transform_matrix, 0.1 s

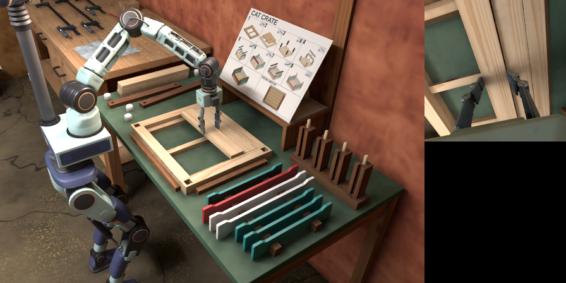R 505 -205 75, 1 -1 -100, 100 0 1, 63. Base. Camera -249 -1382 1001, 44 68 -58, 84 -54 0
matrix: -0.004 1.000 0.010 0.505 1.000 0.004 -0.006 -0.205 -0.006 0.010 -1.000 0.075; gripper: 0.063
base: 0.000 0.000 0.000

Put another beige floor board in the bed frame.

matrix: -0.004 1.000 0.010 0.506 1.000 0.004 -0.005 -0.205 -0.005 0.010 -1.000 0.071; gripper: 0.053
